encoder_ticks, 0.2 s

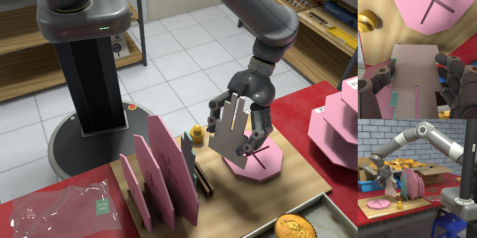R joints -35 53 13 72 -67 80 9, 641 353 166, 31 -40 -86, 82 56 4, 88, tips 0 -59 176, 30 44 178, 0 53 178, -30 44 178. Torso joints 747. Camera 1103 87 789, -65 18 -74, 26 97 0
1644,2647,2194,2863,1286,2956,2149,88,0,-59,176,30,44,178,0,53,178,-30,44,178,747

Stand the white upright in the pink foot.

1643,2625,2212,2914,1270,2883,2132,73,0,-55,176,30,44,178,0,46,178,-30,44,178,747
